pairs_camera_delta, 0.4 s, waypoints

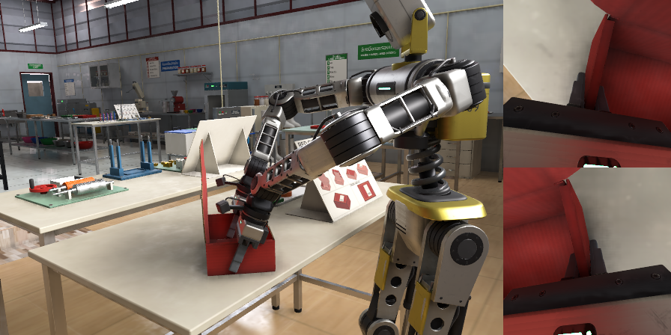R -64 195 1239, -37 92 13, -9 -17 98, 11. L -43 237 999, -37 92 13, -10 -17 98, 9. Base. Camera 432, -3 -98 -18

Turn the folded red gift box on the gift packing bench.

R: position x=+3 y=-7 z=-1 rotation rx=+0.0 ry=+0.1 rz=+0.0 grip=+13 | L: position x=+3 y=-8 z=-1 rotation rx=-0.1 ry=+0.0 rz=+0.0 grip=+15 | base forward=+0 left=+0 turn_left=+0.0
